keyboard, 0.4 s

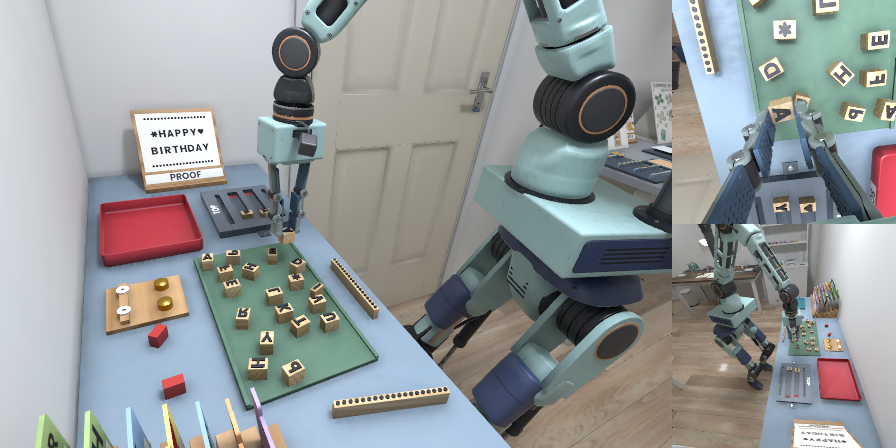R -59 338 600, -3 100 -4, -80 -5 -60, 23. Base. Camera 427, 4 48 87, 100 -9 0

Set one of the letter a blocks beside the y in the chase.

> a44 w108 k1 e5 j2 x10
